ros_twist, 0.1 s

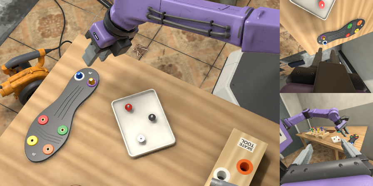R 459 -229 976, 15 99 -7, 99 -15 0, 94. L 675 33 870, 44 -16 -88, 87 30 39, 28. Camera 757 623 1738, -14 -47 -87, -94 35 -3

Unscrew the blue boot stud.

right_twist: {linear: {x: 0.000, y: 0.000, z: 0.000}, angular: {x: 0.00, y: 0.00, z: 0.00}}
right_gripper: {position: 0.094}
left_twist: {linear: {x: 0.018, y: -0.020, z: -0.038}, angular: {x: 0.07, y: -0.01, z: -0.13}}
left_gripper: {position: 0.028}
